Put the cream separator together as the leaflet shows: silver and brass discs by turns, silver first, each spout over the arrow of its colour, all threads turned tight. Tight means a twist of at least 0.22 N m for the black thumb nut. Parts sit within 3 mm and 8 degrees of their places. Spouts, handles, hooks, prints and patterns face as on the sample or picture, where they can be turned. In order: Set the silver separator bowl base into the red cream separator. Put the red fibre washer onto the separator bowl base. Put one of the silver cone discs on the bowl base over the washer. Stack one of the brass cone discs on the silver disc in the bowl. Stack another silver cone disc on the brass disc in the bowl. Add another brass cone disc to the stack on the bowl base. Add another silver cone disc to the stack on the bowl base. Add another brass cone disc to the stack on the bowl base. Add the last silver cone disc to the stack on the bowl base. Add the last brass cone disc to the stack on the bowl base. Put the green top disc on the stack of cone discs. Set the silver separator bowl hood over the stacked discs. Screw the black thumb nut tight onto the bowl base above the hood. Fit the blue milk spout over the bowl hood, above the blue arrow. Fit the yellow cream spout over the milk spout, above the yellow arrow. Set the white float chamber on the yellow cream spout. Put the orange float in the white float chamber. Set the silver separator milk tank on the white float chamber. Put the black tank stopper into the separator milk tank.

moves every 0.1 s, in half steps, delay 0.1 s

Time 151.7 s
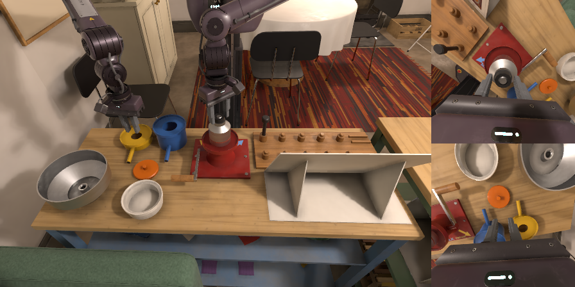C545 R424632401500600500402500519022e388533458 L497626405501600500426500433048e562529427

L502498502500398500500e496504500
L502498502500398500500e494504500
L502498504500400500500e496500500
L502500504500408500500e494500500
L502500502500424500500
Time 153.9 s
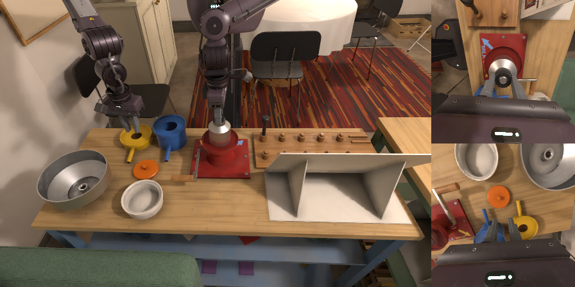C545 R424632401500600500402500519022e388533458 L497626405501600500479500402035e560525427

L502500502502604500500
L502500502502602500500
L502500502500602500500
L502500502500602500500e475472513
L502500502502602500500
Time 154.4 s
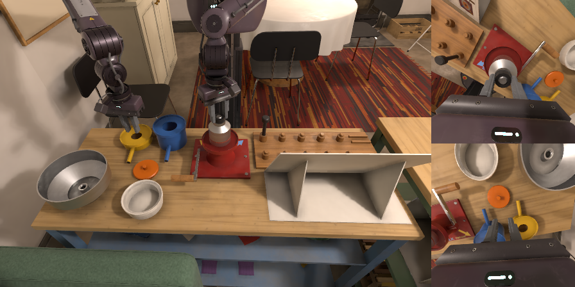C545 R424632401500600500402500519022e388533458 L497626405500600500407500463035e557517430

L502500502500604500500e480482509
L502500502500604500500e486490505
L502500502500602500500e492500502
L502500502500602500500e496506498
L502500502500604500500e496506498
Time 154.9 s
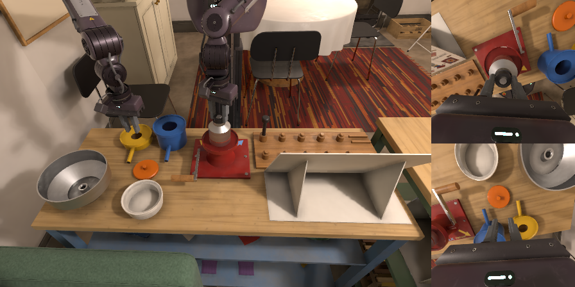C545 R424633401500600500402500519022e388533458 L497626406500600500418500557035e553511433

L502500502500602500500e496506498
L502500502500602500500e496508498
L500500502500600500500e492502500
L500500502500586500500e494504500
L500500502500568500500
